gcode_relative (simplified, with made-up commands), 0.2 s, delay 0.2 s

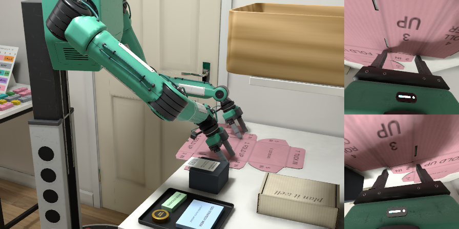R 598 5 25, 55 -9 -83, 24 97 6, 80. L 661 301 17, 51 -22 -83, 33 94 -4, 80. Base. Camera 546 -1505 749, -11 93 -34, 99 12 1

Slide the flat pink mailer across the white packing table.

T1 G91 G1 X-13.3 Y4.4 Z-0.9 A-0.1 B0.0 C-2.0 S80.4
T2 G91 G1 X0.0 Y0.0 Z0.0 A0.0 B0.0 C0.0 S80.0
